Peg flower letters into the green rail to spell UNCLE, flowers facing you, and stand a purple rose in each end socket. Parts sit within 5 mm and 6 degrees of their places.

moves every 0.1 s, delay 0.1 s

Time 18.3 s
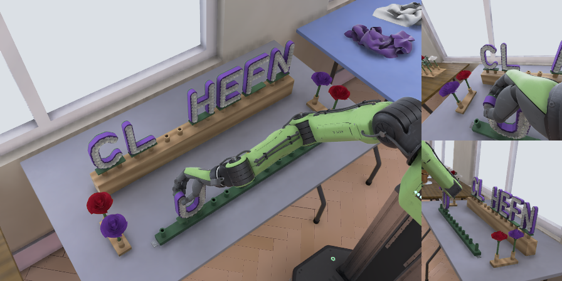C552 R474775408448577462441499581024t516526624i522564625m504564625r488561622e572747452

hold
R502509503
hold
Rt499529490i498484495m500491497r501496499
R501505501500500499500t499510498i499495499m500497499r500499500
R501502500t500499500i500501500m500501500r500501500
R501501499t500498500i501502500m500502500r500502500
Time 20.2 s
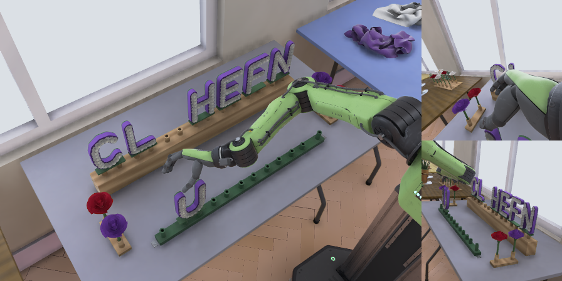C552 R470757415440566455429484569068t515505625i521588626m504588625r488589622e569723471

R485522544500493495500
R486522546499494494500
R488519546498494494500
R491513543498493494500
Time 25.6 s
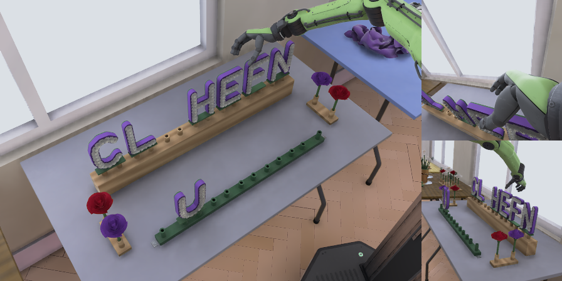C552 R528743536447570452434502575068t515505625i521588626m504588625r488589622e622673506

R535503536
R535500534499501499500
R534499531
R529499523500501499500
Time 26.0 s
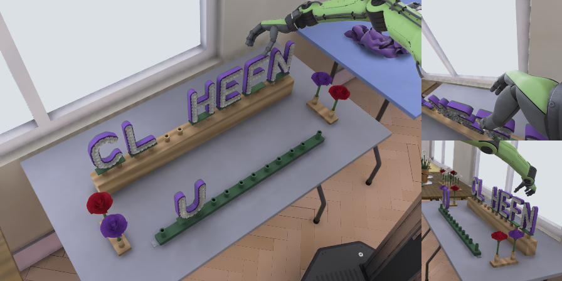C552 R544744552447570452435504576068t515505625i521588626m504588625r488589622e626678506

R521501515
R511500507
hold
hold
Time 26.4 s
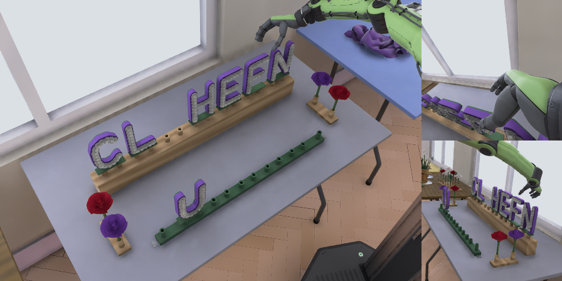C552 R550744556447570452436504577068t515505625i521588626m504588625r488589622e627679506

hold
R509503504t500505500i500496500m500495500r500496500
R519507508499501500500
R526516509500503501500m500495500r500496500
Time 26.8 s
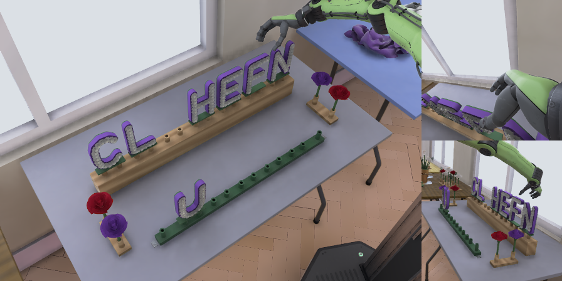C552 R552745556447570452436504577064t516507625i521586626m504586625r488587622e627680505

R526523507501504501500t499504500i500496500m500495500r500495500
R520526504501504501500t499504500i500496500m500495500r500495500
R510522501502504501500i500495500m500495500r500495500
R503516500502503501500t500504500i500495500m500495500r500495500
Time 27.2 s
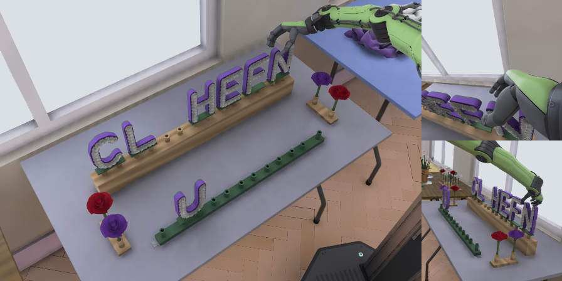C552 R562755559443570456440502580052t515513625i521580626m504579625r488581622e631689503

R501510499501503500500t500504500i500495500m500495500r500495500
Rt500504500i500494500m500495500r500495500
Rt500504500i500494500m500495500r500495500
Rt500504500i500494500m500495500r500495500
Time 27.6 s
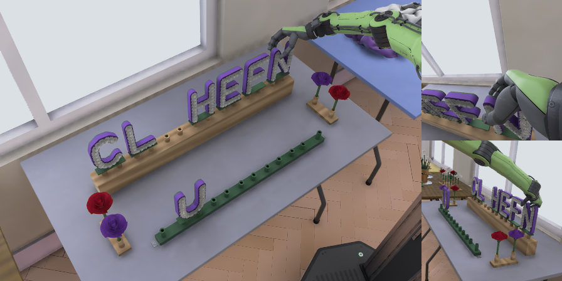C552 R562758559442570458443501582043t515516625i521575626m504573625r488575622e631691503

Rt500505500i500494500m500495500r500494500
Rt500505500i500494500m500495500r500494500
R500500499t500505500i500494500m500495500r500494500
Rt500505500i500494500m500495500r500494500
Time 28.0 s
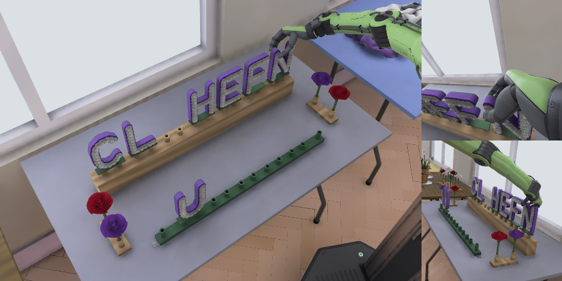C552 R562758559442570458442501582029t515522625i521566626m504566625r488567622e631690503

Rt500505500i500493500m500495500r500494500
Rt500507499i499496499m500499500r500494500
Rt502520494i499490496m500497498r500497499
Rt503532489i499485494m501494497r500495498
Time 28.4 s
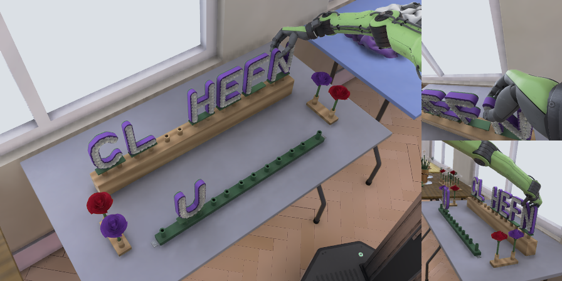C552 R562758559442570458442501582027t515522625i521563626m504564626r488563623e631690503

Rt503534487i499482493m501492496r500494498
Rt503534488i499480493m501490497r500494498
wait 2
Rt503534487
hold
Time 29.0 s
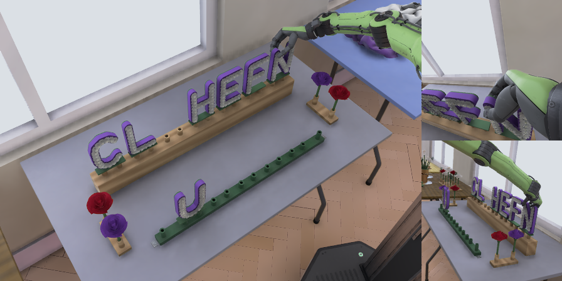C552 R562758559442570458442501582024t515525624i520563626m504564625r487564622e631691503

R500499499500500500500
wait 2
R500496500
R499491502499500500500
R498486503497500499500
R499483503496499498500
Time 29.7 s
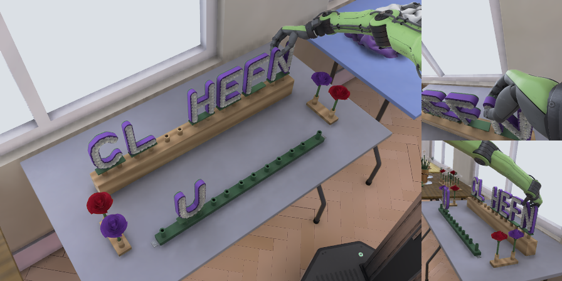C552 R562757559442570458442501582024t515525624i520563626m504564625r487564622e631689503

R503482498496495497500
R508483491496491497500
R513493479494487495500
R516504468492485494500
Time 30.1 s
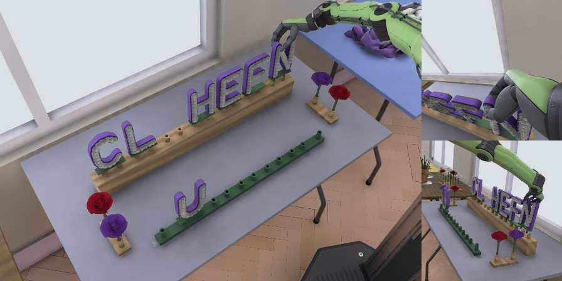C552 R563749557449569449436508576024t515525624i520564626m504564625r487563622e630683505

R513514458491483494500
R507517452491484495500
R498519448492486497500
R490518446493489499500
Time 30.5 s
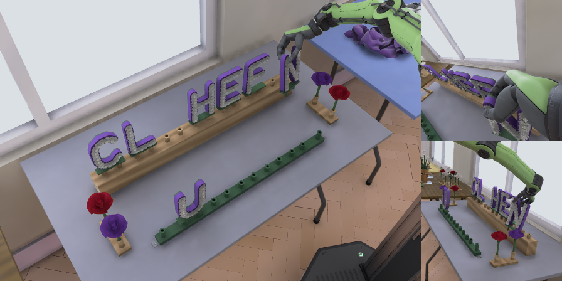C552 R568755539467564431422522558024t515525624i520564626m504564625r487563622e633682505

R484516446495491500500
R480514447496493501500
R478511447497494502500t502533488m500491496r501494498
R478509446498495502500
